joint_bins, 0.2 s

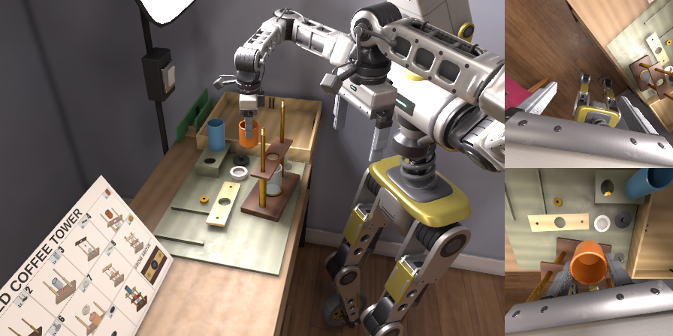R joints 107 72 -104 122 -85 89 71, 360 -298 1035, 0 0 -100, -38 -93 0, 57. L joints 138 41 -98 112 133 -99 72, 312 138 1247, 0 0 -100, 0 -100 0, 110. Torso joints 469. Base. Camera 728 667 1664, -29 -74 -60, -93 37 -1

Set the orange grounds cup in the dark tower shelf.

132 121 134 150 136 131 195 120 128 128 128 128 128 128 128 255 128 128 128 128
